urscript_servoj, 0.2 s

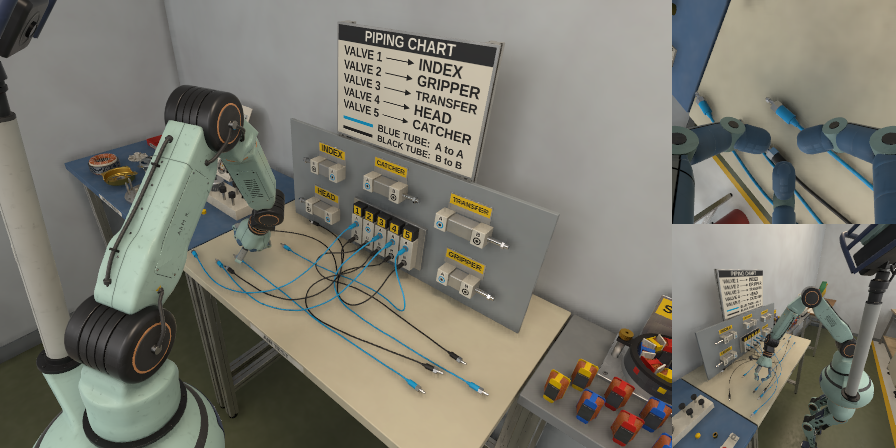R joints -22 33 113 -112 -32 -129, 408 316 57, 0 58 -82, 0 -82 -58, 23, tips 0 -20 133, 17 10 133, -17 10 132. Torso joints 289. Base. Camera -125 -561 799, 61 58 -55, 69 -72 0
servoj([-0.3807, 0.5734, 1.9675, -1.9583, -0.5659, -2.2514])
rq_move(213)
set_thumb([0.000, -0.020, 0.133])
set_index([0.017, 0.010, 0.133])
set_middle([-0.017, 0.010, 0.132])
set_torso([0.289])
set_base([0.000, 0.000, 0.0000])

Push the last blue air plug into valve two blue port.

servoj([-0.4085, 0.6270, 1.9447, -1.8892, -0.5446, -2.3135])
set_thumb([0.000, -0.020, 0.132])
set_middle([-0.017, 0.010, 0.133])
set_base([0.000, 0.000, -0.0002])
